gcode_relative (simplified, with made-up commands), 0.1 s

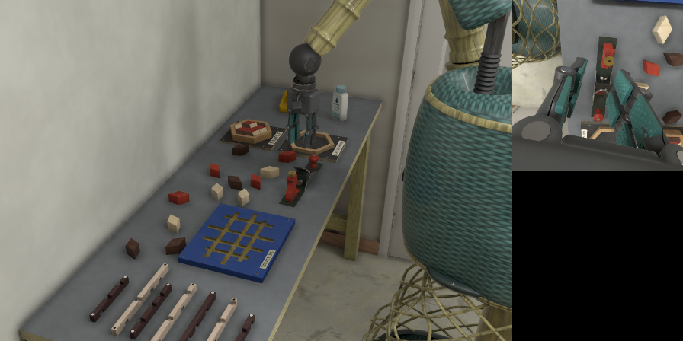R 506 -10 216, 1 0 -100, 99 -14 1, 38. Base. Camera -29 1342 957, 39 -77 -51, -90 -45 -1

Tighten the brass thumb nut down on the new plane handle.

M2
